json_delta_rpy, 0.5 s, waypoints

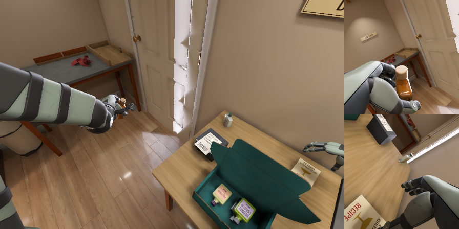R 485 -543 131, 12 2 -99, 70 70 10, 81, tips 13 -11 103, 18 89 104, 3 90 105, -11 90 102. L 535 260 277, 54 -14 -83, -69 -63 -35, 49, tips 13 -8 104, 17 -69 106, 4 -71 106, -11 -71 102. Base. Head 7 45. Camera 135 7 663, 70 9 -70, 12 -99 0

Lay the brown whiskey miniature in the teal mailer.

{"right": {"position": {"x": -3.0, "y": -20.4, "z": -23.9}, "rotation": {"roll": 0.5, "pitch": 4.5, "yaw": -0.9}, "thumb": {"thumb_x": 0.1, "thumb_y": 0.0, "thumb_z": 0.0}, "index": {"index_x": -0.1, "index_y": -0.1, "index_z": -0.2}, "middle": {"middle_x": 0.1, "middle_y": 0.4, "middle_z": -0.3}, "ring": {"ring_x": 0.1, "ring_y": -0.7, "ring_z": 0.0}}, "left": {"position": {"x": -36.0, "y": -25.1, "z": 24.0}, "rotation": {"roll": 7.4, "pitch": 5.5, "yaw": -11.5}, "grip": 0.43, "thumb": {"thumb_x": 0.7, "thumb_y": -14.2, "thumb_z": -1.2}, "index": {"index_x": -0.1, "index_y": 8.8, "index_z": -0.3}, "middle": {"middle_x": 0.1, "middle_y": 5.1, "middle_z": -0.7}, "ring": {"ring_x": 0.1, "ring_y": 0.7, "ring_z": -0.1}}}
